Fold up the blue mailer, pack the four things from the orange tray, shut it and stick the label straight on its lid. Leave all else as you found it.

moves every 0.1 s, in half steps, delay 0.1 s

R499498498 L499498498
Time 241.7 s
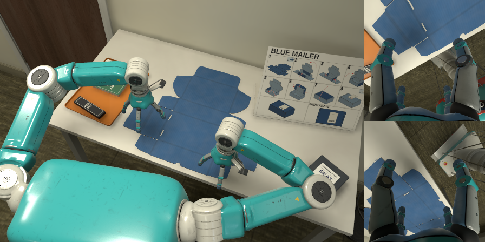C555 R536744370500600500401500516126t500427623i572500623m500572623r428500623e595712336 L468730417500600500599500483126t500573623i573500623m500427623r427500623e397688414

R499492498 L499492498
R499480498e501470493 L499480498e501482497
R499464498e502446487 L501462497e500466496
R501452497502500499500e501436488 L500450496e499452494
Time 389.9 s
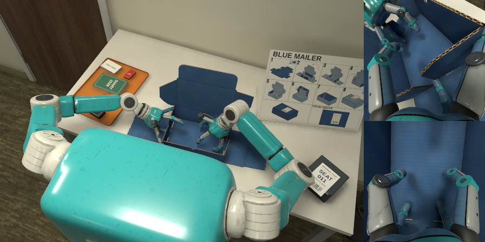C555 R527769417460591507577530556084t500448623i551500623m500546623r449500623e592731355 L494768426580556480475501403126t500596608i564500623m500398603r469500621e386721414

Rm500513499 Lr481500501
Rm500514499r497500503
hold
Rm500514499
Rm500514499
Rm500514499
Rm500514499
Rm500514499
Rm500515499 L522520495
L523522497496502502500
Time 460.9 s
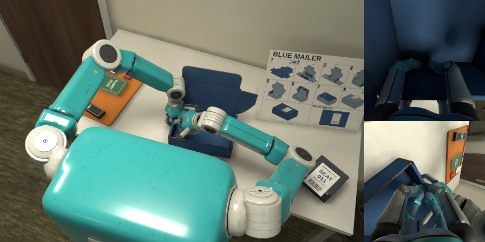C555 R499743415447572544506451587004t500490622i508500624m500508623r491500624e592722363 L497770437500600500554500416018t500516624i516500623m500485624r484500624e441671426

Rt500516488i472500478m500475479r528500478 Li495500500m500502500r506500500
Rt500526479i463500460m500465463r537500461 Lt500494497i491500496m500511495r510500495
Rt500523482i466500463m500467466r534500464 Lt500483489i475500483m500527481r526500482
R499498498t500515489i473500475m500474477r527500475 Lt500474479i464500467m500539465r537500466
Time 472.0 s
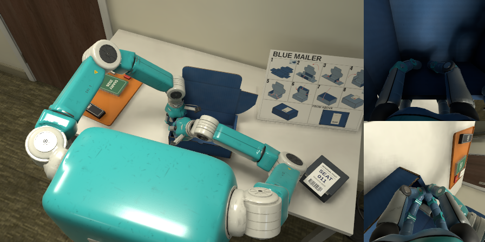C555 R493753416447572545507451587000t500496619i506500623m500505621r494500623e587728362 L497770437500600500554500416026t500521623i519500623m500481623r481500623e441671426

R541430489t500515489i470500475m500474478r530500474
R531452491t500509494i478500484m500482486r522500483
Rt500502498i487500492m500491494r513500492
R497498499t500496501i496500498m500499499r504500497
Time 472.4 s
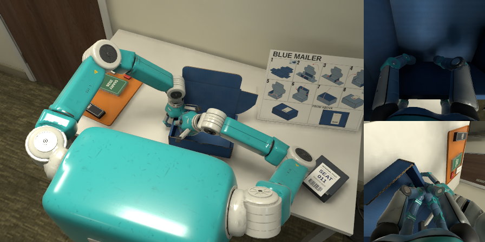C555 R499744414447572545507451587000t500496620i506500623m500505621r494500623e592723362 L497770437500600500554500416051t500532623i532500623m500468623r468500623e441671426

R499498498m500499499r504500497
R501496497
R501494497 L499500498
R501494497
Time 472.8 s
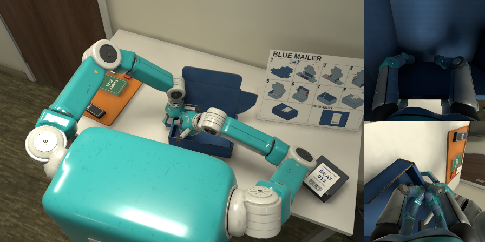C555 R499743414447572544506451587001t500493620i508500624m500507622r492500623e592722363 L497770437500600500554500416052t500533623i533500623m500468623r468500623e441671426

hold
hold
hold
hold
hold
Rt500500501
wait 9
Ri494500497
hold
hold
hold
hold
hold
hold
hold
Rr506500497
Rm500497499
R503496497 L499494498t500503500i503500500m500497500r497500500
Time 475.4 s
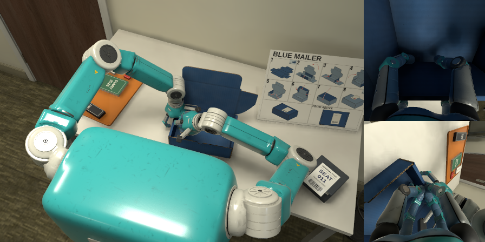C555 R499743414447572544506451587001t500493621i508500624m500507622r492500624e592722362 L497770437500600500554500416052t500533623i533500623m500468623r468500623e441671426

R535486489t500494502i502500500m500504501r499500500 L498466496t500512500i511500500m500488500r488500500
R574472480498502501500t500481503i517500501m500519502r483500501 L498434495500498500500t500514500i513500500m500486500r486500500
R590468471492508501500t500475502i528500500m500529501r472500500 L499418494i511500500
R587474468483518501500t500476501i528500500m500527501r472500500 L496420491500502500500
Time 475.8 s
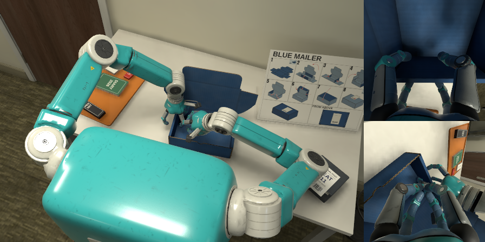C555 R514739410449574544511455589038t500474623i524500624m500525623r476500624e603718355 L496757436500600501555500416078t500546623i545500623m500455624r455500623e438664426

R574482470478524501500i519500499r481500499 L486432489500512500500e480450494
R564488472477526502500 L476448484502526499500
R558490472475526502500m500503500 L470464481504534500500
R556490473475526502500i501500500r499500500 L468478481506536499500
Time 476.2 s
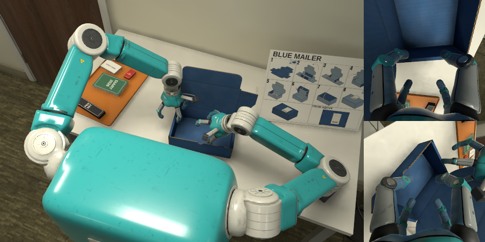C555 R529737404456581539529472592061t500463623i538500623m500537623r463500623e611712347 L491747433501600503537503407080t500547623i546500623m500454623r454500623e432654425

R560490472476524500500i499500500m500499500 L469484483505538498500
R567488468475520498500i499500500 L468486481504538498500
R577488466479508492500 L467484480504538500500
R584488467483494486500 L468484481504538500500
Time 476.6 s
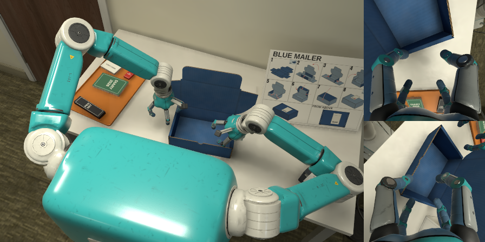C555 R542736399462587530538485591060t500463623i537500623m500537623r463500623e618705338 L485745430503600506513505401080t500547623i546500623m500453623r454500623e424650424

R575490471490480482500 L468484481506538499500e469478494
R558492479498470481500 L466486482506538499500e469480494
R547492484503468481500 L465486480504540500500e463482495
R542492486504468483500 L466486482504538498500e463486495
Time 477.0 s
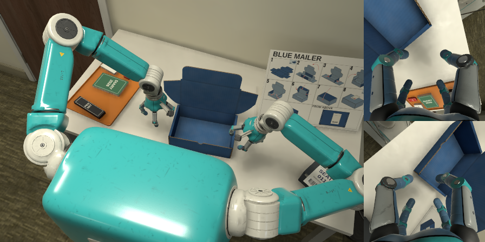C555 R557734393470593521515483597060t500463623i537500623m500537623r463500623e622697331 L477742425506599509480510403080t500547623i546500623m500453623r454500623e417646423

R538494488504468483500 L468486481504538498500
R536494488504468483500 L468484481504538500500
R538494488504468485500 L466484482506538499500
R538494488504466485500 L466484482506538499500
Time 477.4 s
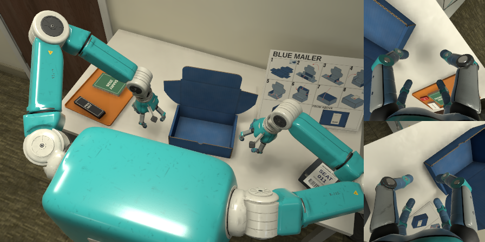C555 R566734391476596518489479597060t500463623i537500623m500537623r463500623e624693327 L470739422510599511453514413080t500547623i546500623m500453623r454500623e408643422

R538494488504466483500 L468486481504538500500
R536494488504468483500 L468486481504538498500
R536494488504468485500 L466486482504538498500
R537494486504468485500 L466484482506538499500e460488483
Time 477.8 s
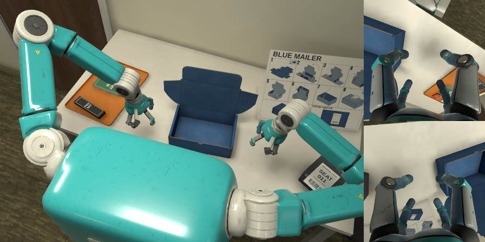C555 R573733389483597516466479592060t500463623i537500623m500537624r463500623e625689322 L464737419513599511433517428080t500547623i546500623m500453623r454500623e399642419

R537494486504468485500 L468484481506538499500
R536494487504470485500 L470486481504536500500
R523496492504480489500 L479492487502524499500
L491494495
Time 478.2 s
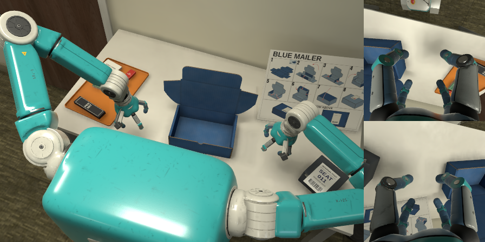C555 R580733387489598517446480581060t500463623i537500623m500537623r463500623e626685317 L458734415517598511417520447080t500547623i546500623m500453623r454500623e391640416

hold
hold
hold
Le490520507
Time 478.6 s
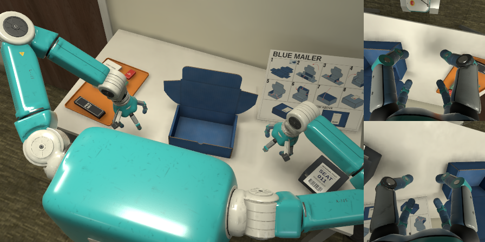C555 R580733387489598517446480582060t500463623i537500623m500537623r463500623e626685317 L458734415517598511417520447080t500547623i546500623m500453623r454500623e390640416

Le473544514
Le472560517
Le474560516
Le475560513
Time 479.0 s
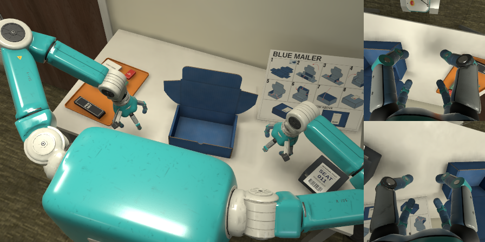C555 R580733387489598517446480582060t500463623i537500623m500537623r463500623e626685317 L458734415516598510417519447080t500547623i546500623m500453623r454500623e385651419

L501498497e477562512
Le481562511
Le484562509
L500498500e488562507
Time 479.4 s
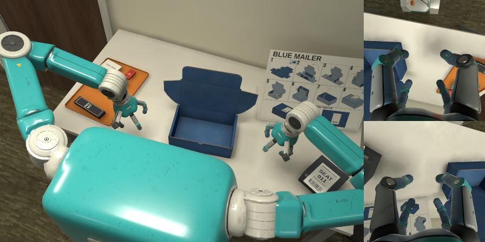C555 R580733387489598517446480582060t500463623i537500623m500537623r463500623e626685317 L458734415516598510417519447080t500547623i546500623m500453623r454500623e380664421

Le490566507
Le493570505
Le495568502
Le498568501
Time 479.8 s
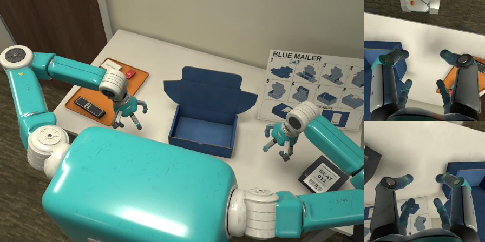C555 R580733387489598517446480582060t500463623i537500623m500537623r463500623e626685317 L458734415516598510417519447080t500547623i546500623m500453623r454500623e379679422

Le500570500
Le505576498
Le511578495
Le516580493
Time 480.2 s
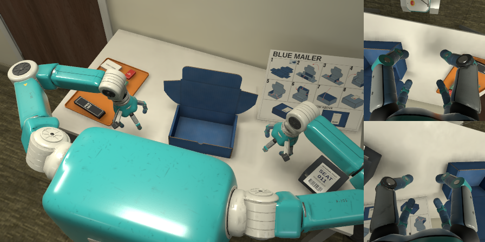C555 R580733387489598517446480582060t500463623i537500623m500537623r463500623e626685317 L458734415516598510417519447080t500547623i546500623m500453623r454500623e380695421

L478498499t500508500i509500500m500491500r491500500e487556481
L434496499499496503500t500517500i517500500m500483500r483500500e437512462
R499496498 L398496497497492503500t500524500i524500500m500476500r476500500
L389498496495492504500t500517500i520500500m500481499r481500500
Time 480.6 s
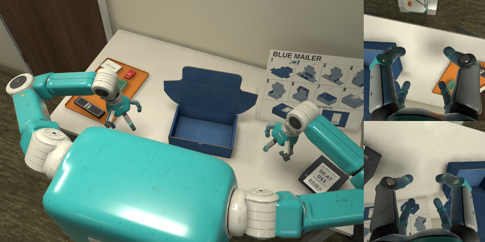C555 R580733387489598517446480582060t500463623i537500623m500537623r463500623e626685317 L443734415514599509419517444119t500567624i565500624m500434624r435500624e368699413

L401498498497494503500e410488419
L416498498497494503500t500504499e441536425
L423498499497494503500t500502500r499500500e452538430
L419498499498494505500e443494425
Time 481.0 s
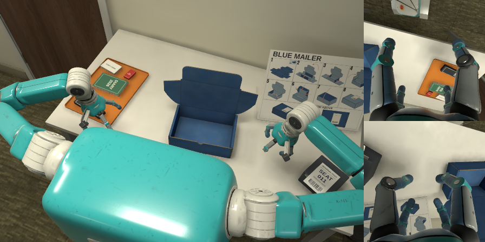C555 R580733387489598517446480582060t500463623i537500623m500537623r463500623e626685317 L424734415512599508421514440126t500573623i573500623m500428623r427500623e352701396

L410498498498494505500e435458411
L403498497496492506500e440466404
L399498499495492504500e455496402
L395498500497492503500e466504403
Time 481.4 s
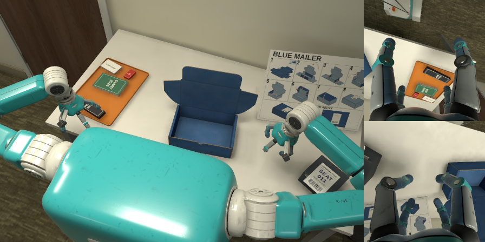C555 R581733387489598517446480582060t500463623i537500623m500537623r463500623e626685317 L406734414508599506424510436126t500573623i573500623m500428623r427500623e340696376

L392498497498492505500e472498405
L392500497496492506500e478490416
L392498497496492506500e483494422
L390498498496492506500e490492432
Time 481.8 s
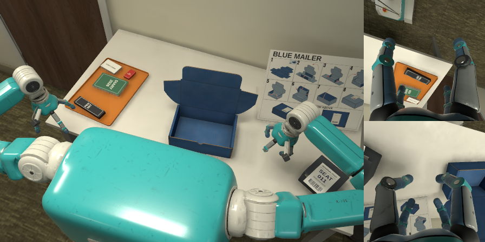C555 R581733387489598517446480582060t500463623i537500623m500537623r463500623e626685317 L380734414505600503427506432126t500573623i573500623m500428623r427500623e335695357

L390498498496492506500e493494440
L390498498496492506500e494480446
L392500497496492506500e496476460
Re499498503 L410498498496494506500
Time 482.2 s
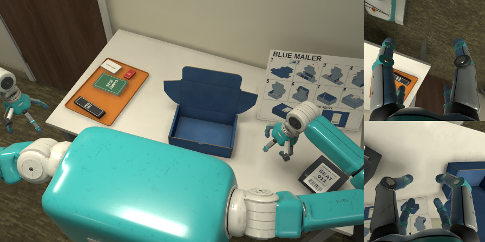C555 R580733387489598517446480582060t500463623i537500623m500537623r463500623e626685317 L356734413501600500431501428126t500573623i573500623m500428623r427500623e334692346

L452498499
L487498499
hold
hold
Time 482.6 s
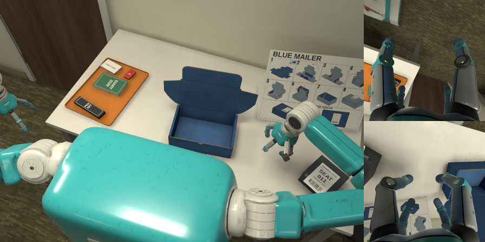C555 R581733387489598517446480582060t500463623i537500623m500537623r463500623e626685317 L353734413500600500431500427126t500573623i573500623m500428623r427500623e334691344

hold
hold
L501498502
hold
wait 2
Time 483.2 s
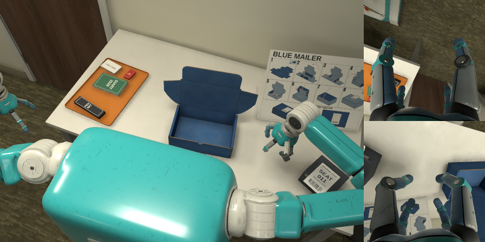C555 R581733387489598517446480582060t500463623i537500623m500537623r463500623e626685317 L353734414500600500431500427126t500573624i573500623m500428623r427500623e334691344

B500500498
B501500489
B503500474
L501498502 B504500459
R502498499 B505499446
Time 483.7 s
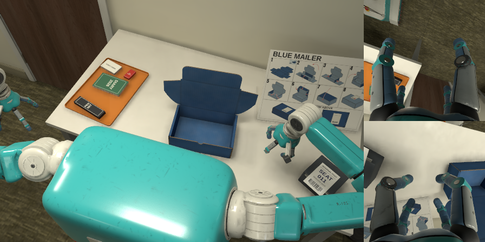C555 R583733383490598517449480584060t500463623i537500623m500537623r463500623e626685309 L357734420500600500428500430126t500573623i573500623m500428623r427500623e335691354

R501498497 L503498501 B507498436
B508497429
B507496426
B507495427
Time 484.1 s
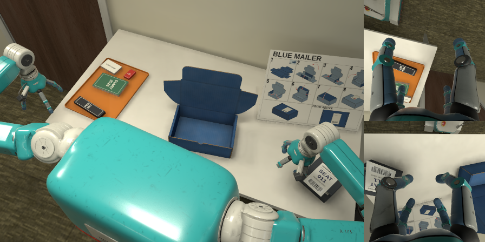C555 R593733365493598519466480592060t500463623i537500623m500537623r463500623e620684283 L378734444500600500416500445126t500573623i573500623m500428623r427500623e345691386

B507493433
B507491442
B506490452
B504489466
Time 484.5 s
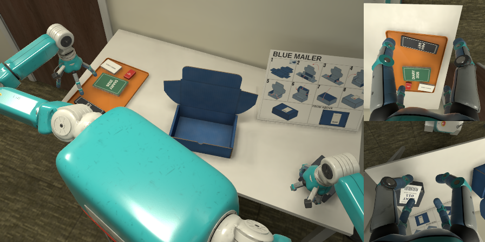C555 R600733343498598520487480597060t500463623i537500623m500537623r463500623e610684261 L407734467500600500407500465126t500573624i573500623m500428623r427500623e359691413

L497498497 B503488479
R498496499 B503487487
R497496500 L496498499
L496498499
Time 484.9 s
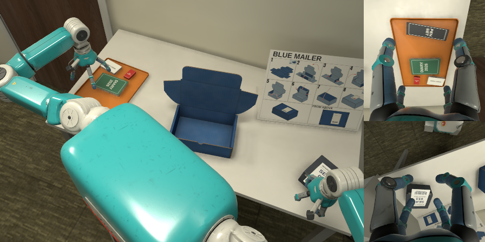C555 R600733340498598520490480597060t500463623i537500623m500537623r463500623e608684257 L411734470500600500405500467126t500573624i573500623m500428623r427500623e362691417

hold
R500498500
hold
hold
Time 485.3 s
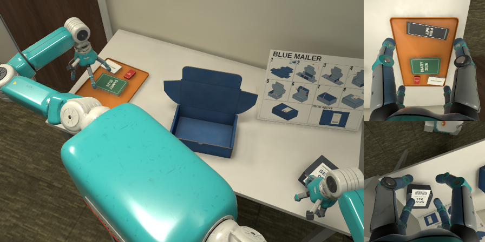C555 R600733340498598520491480598060t500463623i537500623m500537623r463500623e608685257 L411734470500600500405500468126t500573624i573500623m500428623r427500623e362691418

hold
hold
B500500500 E508499
E530496
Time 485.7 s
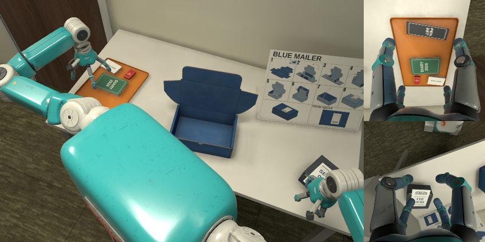C555 R600733340498598520491480598060t500463623i537500623m500537623r463500623e607685256 L411734470500600500405500468126t500573624i573500623m500428623r427500623e362691418

E562492
L498498499 E595488
E621485
R500498500 E634484
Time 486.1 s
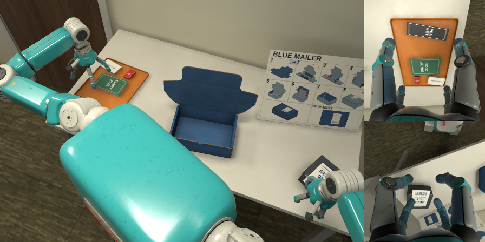C555 R600733339498598520491480598060t500463623i537500623m500537623r463500623e607685256 L412734470500600500405500468126t500573624i573500623m500428623r427500623e362691418

L496498498 E632484
E616486
E586489
hold
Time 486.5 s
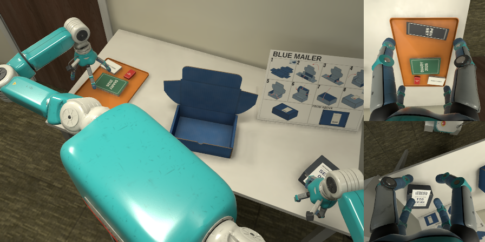C555 R600733339498598520491480598060t500463623i537500623m500537623r463500623e607685256 L411734470500600500405500468126t500573624i573500623m500428623r427500623e362692418

R498498500
hold
hold
hold
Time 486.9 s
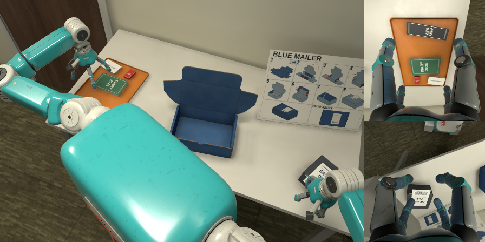C555 R600733340498598520491480598060t500463623i537500623m500537623r463500623e607685257 L411734470500600500405500468126t500573624i573500623m500428623r427500623e362692418

hold
hold
Lm500499500r499500500
L500498500t500507496i507500496m500492496r492500496
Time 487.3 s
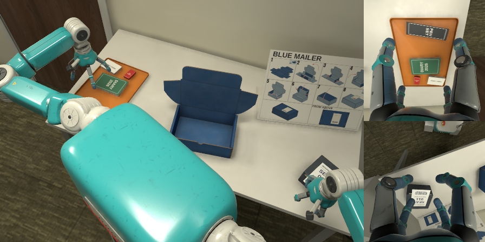C555 R600733340498598520491480598060t500463623i537500623m500537623r463500623e608685257 L411734470500600500405500468126t500573624i573500623m500428623r427500623e362692418

Lt500519489i519500489m500480489r481500489
R500496498 L502498500t500527480i528500480m500472480r473500480
Lt500525479i526500479m500474479r475500479
Lr484500484
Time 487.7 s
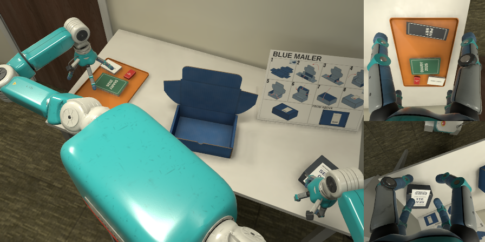C555 R600733340498598520491480598060t500463623i537500623m500537623r463500623e608685257 L411734470500600500405500468126t500594610i593500611m500407611r406500611e362691418

Li508500491
hold
hold
L504504506500516500500t500496504i495500505m500506506r503500503
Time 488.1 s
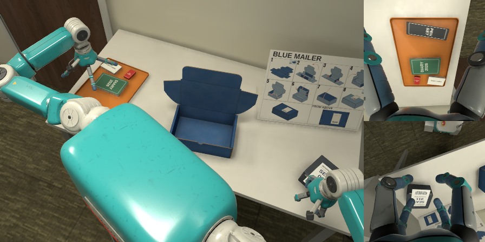C555 R600733340498598520491480598060t500463623i537500623m500537623r463500623e608685257 L411734470500600500405500468126t500605599i603500601m500396600r398500602e362691418

L507512514500532500500t500488509i489500509m500512510r510500508
L509516518500536500500t500489508i490500508m500511509r509500507
L509518516500536500500i495500503m500505503
L509518514500538500500i500500499r500500499
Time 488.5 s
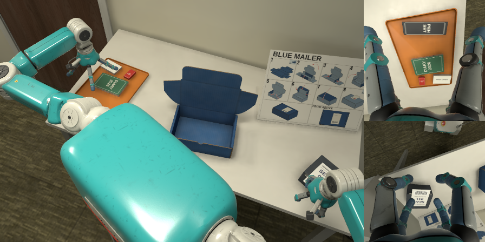C555 R600733340498598520491480598060t500463623i537500623m500537623r463500623e608685257 L413738473500600500400500492126t500590614i591500613m500409613r409500613e364691421

L509516516500538500500t500503496i503500497r498500497
L509516516500538498500t500495502i515500486m500485486r486500486
L509516516502538498500t500493505
L509516514502538500500t500495503i512500488m500488488
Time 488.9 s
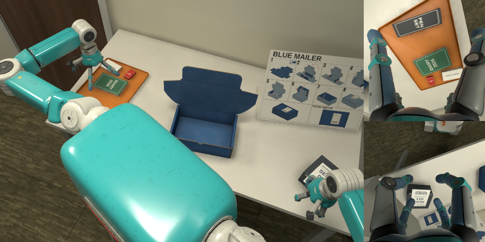C555 R600733340498598520491480598060t500463623i537500623m500537623r463500623e608685257 L415742477500600500402500521126t500589613i599500606m500401606r403500607e366690424

L509516514500536500500t500491505i496500504m500504504r502500502
L509516516500536500500t500497502i499500501m500501501r498500498
L509516516500536500500i490500508m500510508r507500505
L507516516500538500500i492500506m500508506r508500505e511490516
